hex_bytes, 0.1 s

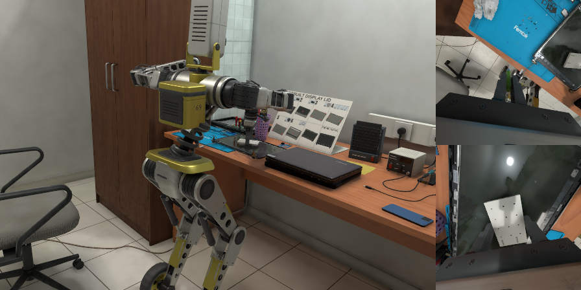R 185 532 1863, -2 100 2, -28 2 -96, 64. L -114 355 1931, 0 100 0, 92 0 -40, 10. Base. Camera 1320, 1 29 96, 100 -4 0

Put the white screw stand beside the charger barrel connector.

7FC7FF7808008008007CA800800800800800800FF8800800800
